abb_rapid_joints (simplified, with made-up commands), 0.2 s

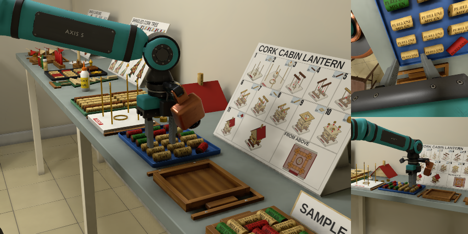R joints 24 -9 114 0 76 70, 514 -197 56, 0 0 -100, 100 -6 0, 50. Camera 49 -1037 431, 49 81 -31, 86 -52 0
MoveAbsJ [23.6,-9.1,113.5,0.1,75.6,69.9], v10, fine, tool0;
g_MoveTo 50.0;

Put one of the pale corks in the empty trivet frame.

MoveAbsJ [23.5,-9.0,113.9,0.1,75.1,70.0], v10, fine, tool0;
